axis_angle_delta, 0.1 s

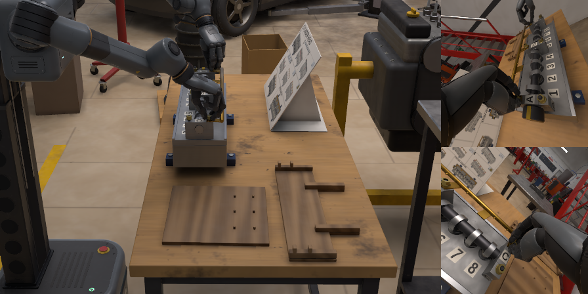R 576 -268 186, 6 1 -100, 98 16 6, 3, tips 17 38 122, 24 56 123, 6 58 124, -14 43 56. L 577 148 188, 4 -6 -100, -53 84 -7, 5, tips 17 -36 122, 24 -58 125, 6 -57 124, -14 -43 56. Base. Camera 618 -1826 865, 0 89 -45, 100 1 0

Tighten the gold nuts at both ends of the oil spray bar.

right position: 0.2 0.0 0.0; rotation: 0.00 -0.01 -1.00 21.7; gripper: 0.0; thumb: 0.2 1.7 -0.7; index: -0.1 -0.7 -0.3; middle: 0.0 -1.0 -0.5; ring: 0.0 0.0 0.0
left position: -0.1 0.0 0.0; rotation: 0.00 0.00 -1.00 13.3; gripper: 0.0; thumb: 0.2 -1.4 -0.5; index: -0.1 1.1 -0.4; middle: 0.0 0.8 -0.4; ring: 0.0 0.0 0.0
base: 0.0 0.0 0.0
